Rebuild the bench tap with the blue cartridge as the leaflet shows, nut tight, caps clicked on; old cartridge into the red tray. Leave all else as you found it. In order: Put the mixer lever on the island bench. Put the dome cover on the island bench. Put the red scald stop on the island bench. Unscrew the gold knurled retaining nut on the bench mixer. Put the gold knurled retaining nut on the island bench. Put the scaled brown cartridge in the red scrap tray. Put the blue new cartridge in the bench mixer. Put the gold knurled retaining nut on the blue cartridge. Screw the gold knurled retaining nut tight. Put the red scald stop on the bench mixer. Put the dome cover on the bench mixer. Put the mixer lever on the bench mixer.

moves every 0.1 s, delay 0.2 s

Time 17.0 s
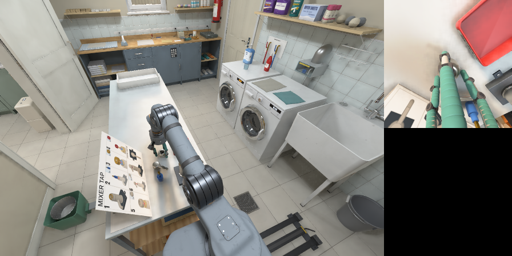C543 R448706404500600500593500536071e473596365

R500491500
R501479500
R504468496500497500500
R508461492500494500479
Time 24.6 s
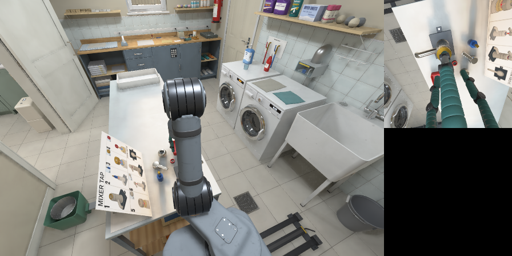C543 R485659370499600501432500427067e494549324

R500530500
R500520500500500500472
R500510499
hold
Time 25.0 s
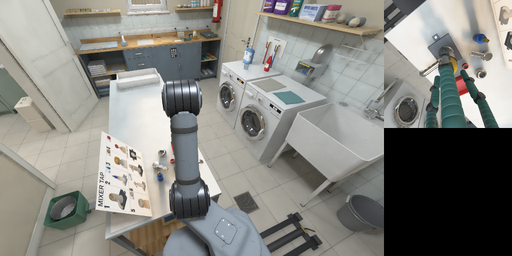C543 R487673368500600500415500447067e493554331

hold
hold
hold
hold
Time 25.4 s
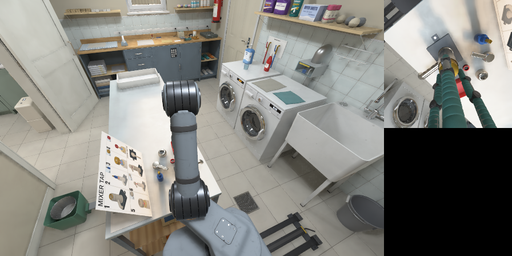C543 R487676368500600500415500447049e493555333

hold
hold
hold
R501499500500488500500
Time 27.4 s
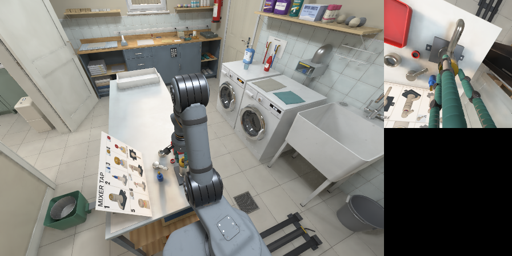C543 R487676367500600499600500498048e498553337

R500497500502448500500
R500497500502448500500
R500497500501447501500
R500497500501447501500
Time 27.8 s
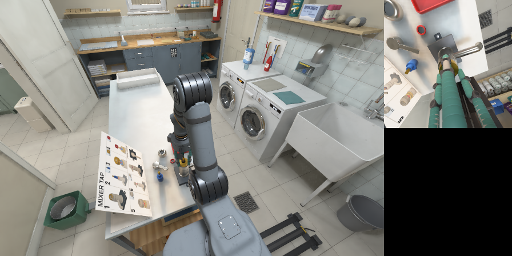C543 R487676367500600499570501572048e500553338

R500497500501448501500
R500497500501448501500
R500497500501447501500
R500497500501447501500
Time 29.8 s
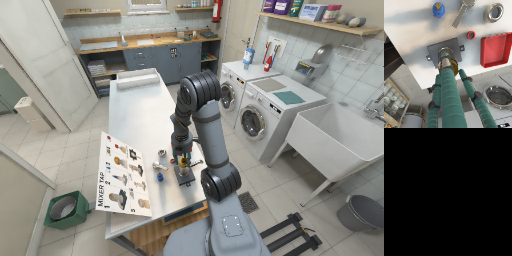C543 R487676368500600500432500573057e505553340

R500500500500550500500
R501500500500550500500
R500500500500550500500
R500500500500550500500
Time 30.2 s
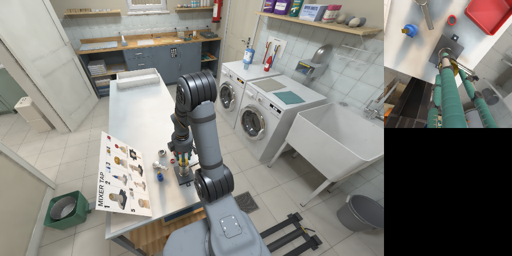C543 R487675368500600500502500600057e502552339

R500500500500551500500
R500500500500550500500
R500500500500550500500
R500500500500550500500
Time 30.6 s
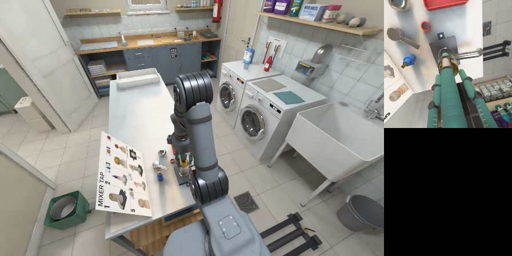C543 R487675368500600500564500577057e500552338

R500500500500550500500
R500500500500550501500
R500499500500550501500
R500499500500550500500
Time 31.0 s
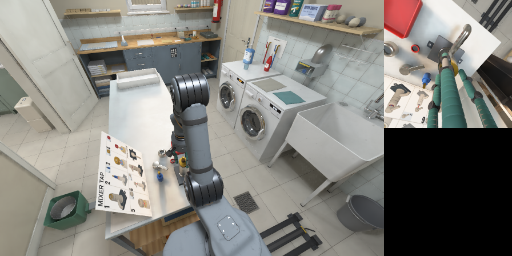C543 R487675368500600500600500500057e498552337

R500500500500550500500
R500500500500550500500
R500500500500546500482
R500500500500529500500
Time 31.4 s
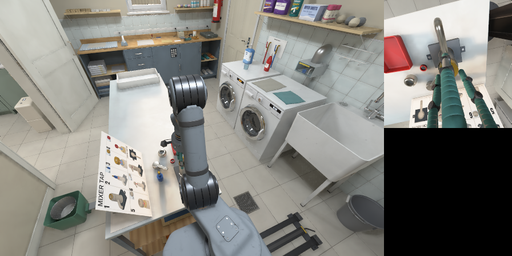C543 R487675368500600500572500430057e496553336

R500500500500512500500
hold
R501500500500498500500
R501500500500486499500
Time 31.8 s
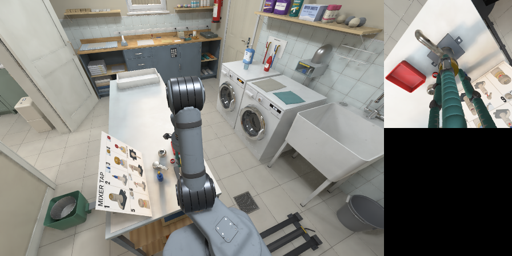C543 R487675368500600500533500406049e495553335

R501499500500473499500
R501498500500461500500
R501498500500452500500
R501498500500448499500
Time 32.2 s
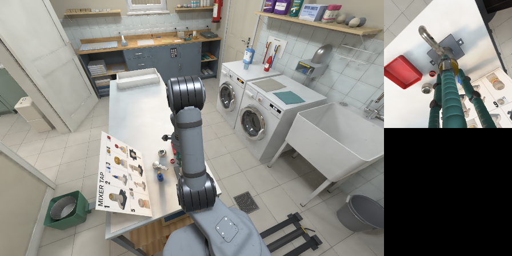C543 R487675368500600500551500414048e495553335

R501497500500448499500
R501497500501448499500
R501497500501448499500
R501497500501448499500
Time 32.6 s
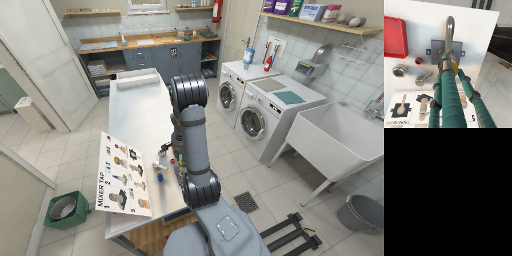C543 R487675367500600500596500473048e497552336

R501497500501448500500
R501497500501447500500
R501497500501448500500
R501497500501448500500
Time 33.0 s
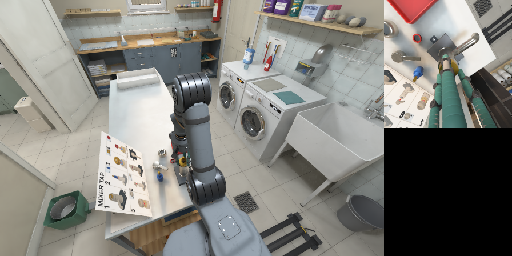C543 R487675367500600499587501549048e500552337

R501497500501448500500
R501497500501448500500
R500497500501449500500
R500497500501448500500
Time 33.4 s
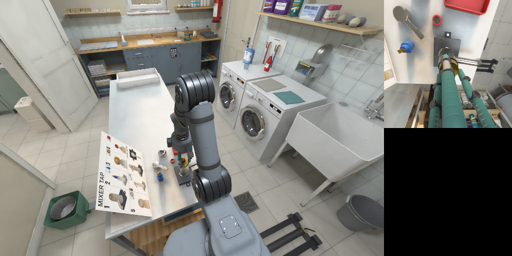C543 R487675367500600499525501597048e502552338

R500497500501448500500
R500497500501448501500
R500497500501448501500
R500497500501448501500
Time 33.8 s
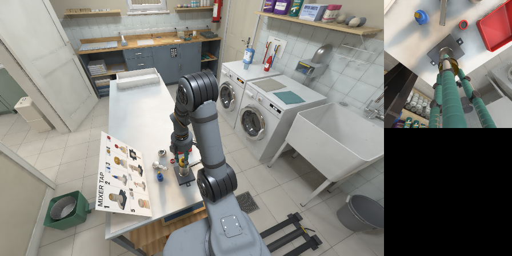C543 R487675367501600499449501586048e504553339

R500497500501448501500
R500497500501449501500
R500497500501453501500
R500497500501470501500
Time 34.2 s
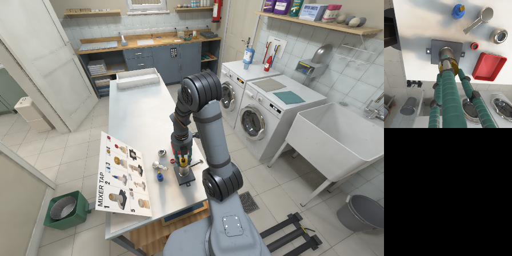C543 R487675367501600499403501523048e506553340

hold
hold
hold
R500498500501501501510
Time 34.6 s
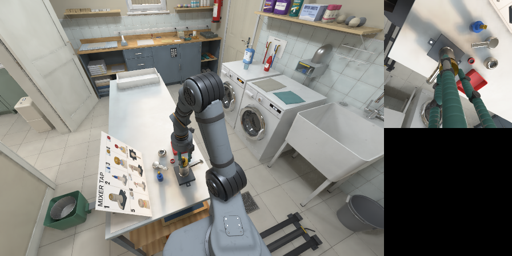C543 R487675367501600499403501477048e507553340

R500499500501504501509
R500499500500515501500
R500501499500527501500
R500502500500538500500
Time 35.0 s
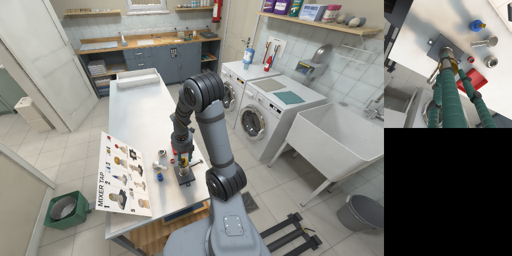C543 R487675368500600500401500483057e507553340

R500501500500547500500
R500500499500550500500
R500500499500551500500
R500500500500551500500
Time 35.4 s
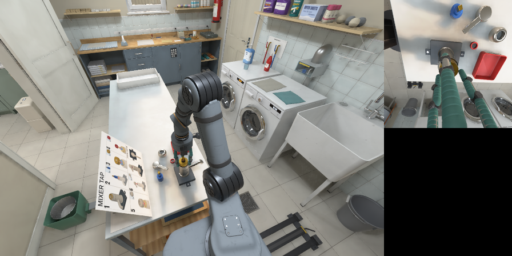C543 R487675368500600500406500535057e506553340

R500500500500551500500
R500500500500551501500e493499498
R500500500500551501500
R500500500499551500500
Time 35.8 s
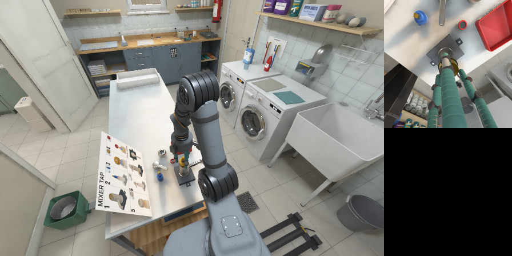C543 R487675368500600500467500594057e504552339

R501500500499551500500
R501500500500551500500
R500500500500550500500
R500500499500550500500
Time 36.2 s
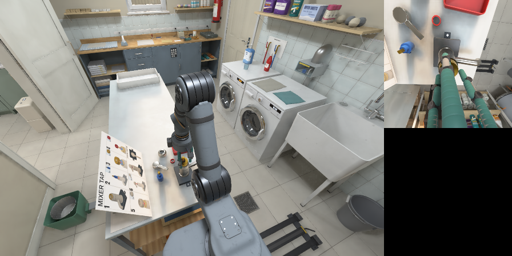C543 R487675368500600500544500590057e501552338

R500500500500551500500
R500500500500551500500
R500500500500551500500
R500500500500551500500
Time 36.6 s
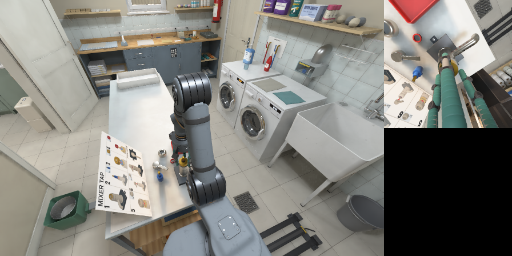C543 R487675368500600500594500533057e499552337

R500499500500551500500
R500499500500551500500
R500500500500551500500
R500501500500551500500
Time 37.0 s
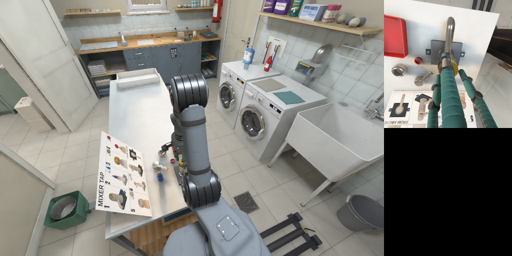C543 R487675368500600500590500456057e497552336

R500500500500548500481
R500499500500530500500
R500500500500512500500
hold
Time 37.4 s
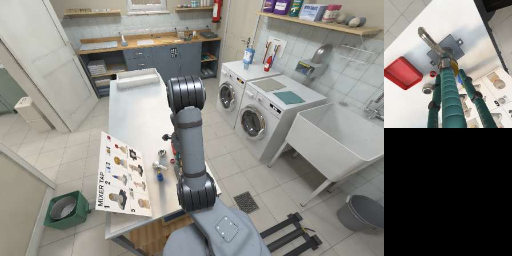C543 R487675368500600500539500408053e495553335

R501500500500498500500
R501500500500486500500
R501499500500473500500
R501499500500461500500
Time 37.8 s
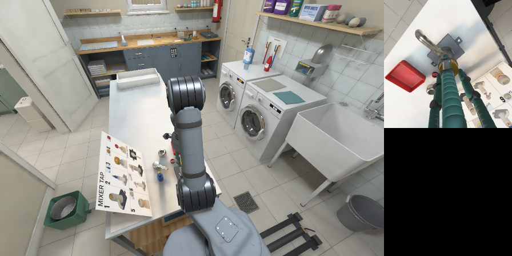C543 R487675368500600500537500407048e495553335

R501498500501452500500
R501498500501448500500
R501498500501448499500
R501498500501448499500
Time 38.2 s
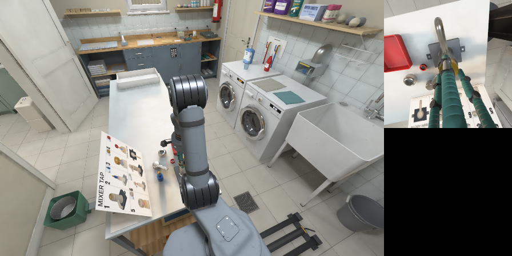C543 R487675367500600500585500447048e497553335

R500498500501448500500
R501498500501448500500
R501498500501448500500
R500498500501448500500
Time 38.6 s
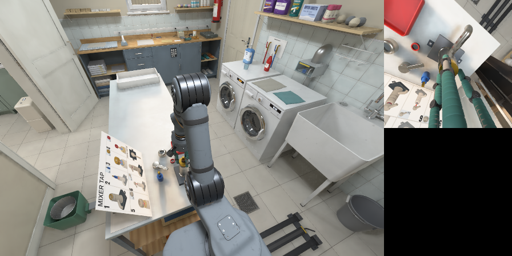C543 R487675367500600499597500524048e499552337

R500498500501449500500
R501498499501449500500
R501498499501448500500
R501498500501448500500
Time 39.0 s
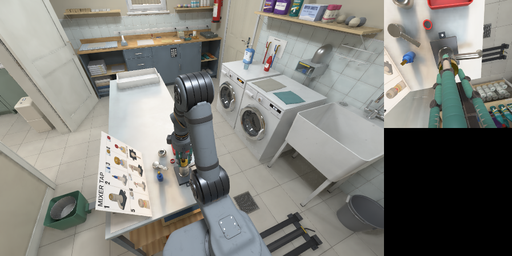C543 R487675368500600499551501586048e501552338

R501498500501449500500
R501498500501449500500
R501498500501448501500
R501498500501448501500
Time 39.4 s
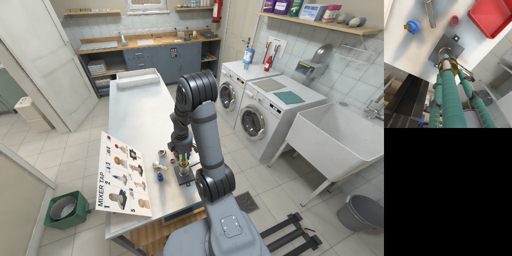C543 R487675368500600499474501597048e503552339

R501498500501448500500
R501498500501449500500
R501498500501449501500
R501498500501448501500
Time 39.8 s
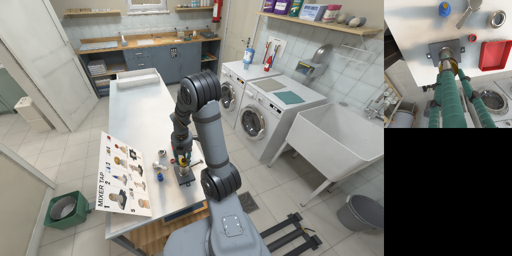C543 R487675367501600499413501549048e505553339

R501498500501452501500
R501498500501470501500
hold
hold
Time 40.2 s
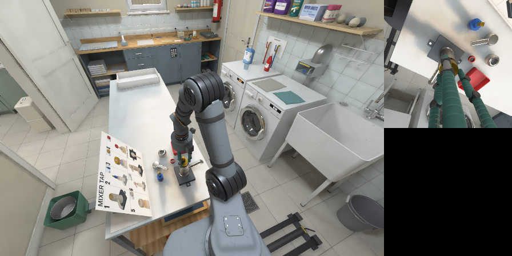C543 R487675367500600499402500479048e507553339

hold
R500498500501501501510
R500499500501504501509
R501500500500515501500
R500501500500527500500
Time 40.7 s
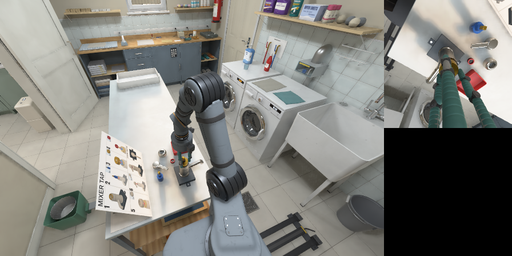C543 R487675367500600500403500476049e507553339

R499501500500539500500
R499501500500548500500
R500500500500551500500
R501500500500551500500
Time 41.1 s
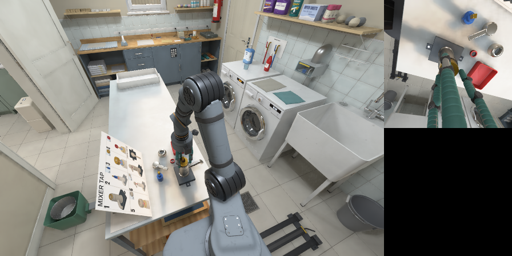C543 R487675368500600500401500515057e507553339

R500500500500551500500
R500500500500551500500e492498498
R500500500500551500500
R499500500500551500500
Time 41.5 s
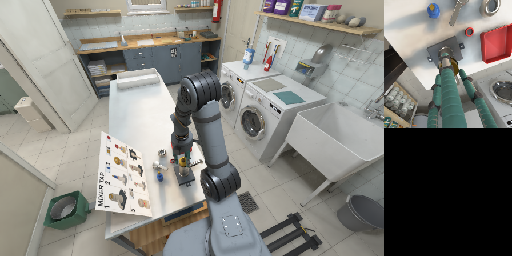C543 R487675368500600500440500580057e505552339

R500500500500551500500
R501500500500551501500
R500500500500551501500
R500500500500551500500
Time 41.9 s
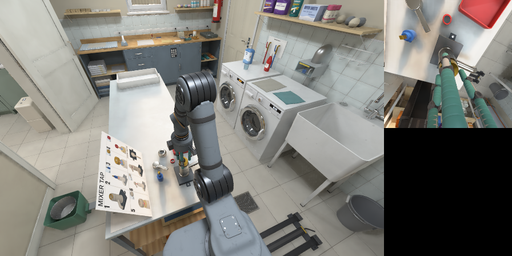C543 R487675368500600500515500599057e502552338

R500500500500551500500
R500500500500551500500
R500500499499551500500
R500500500499551500500
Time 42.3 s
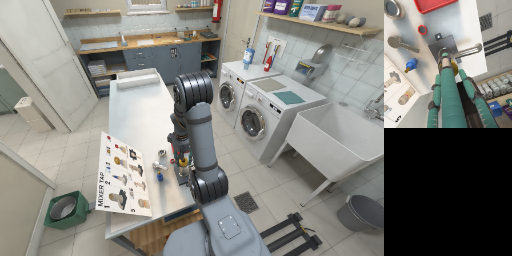C543 R487675368500600500581500559057e500552338

R500500500500551500500
R500500500501551500500
R500500500500551500500
R500500500500551500500
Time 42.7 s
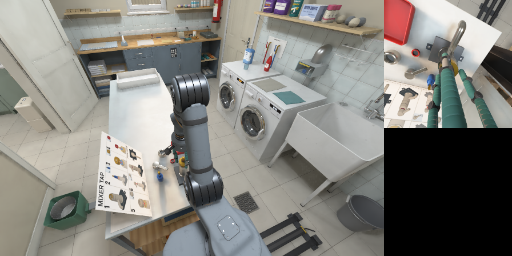C543 R487675368500600499599500484057e498552337

R500500500500552500500
R500500500500547500481
R500499500500530500500
R500499500500512500500
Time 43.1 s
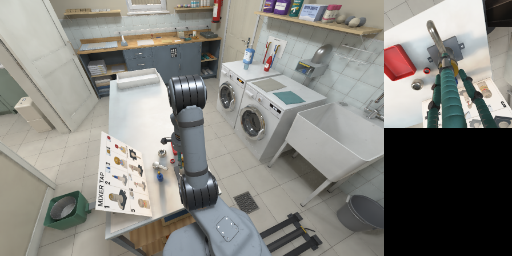C543 R487675368500600500558500418057e496553335

hold
R501500500500498500500
R501500500500486500500
R501499500500473500500
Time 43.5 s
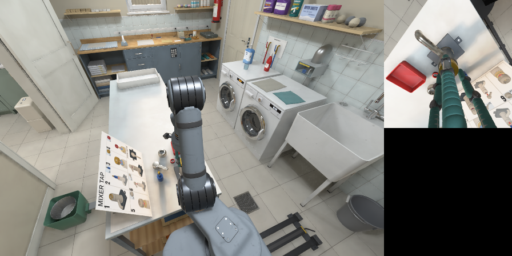C543 R487675368500600500533500406049e495553335

R501498500500460499500
R501498500500452499500
R501498500500449500500
R501497500501447500500
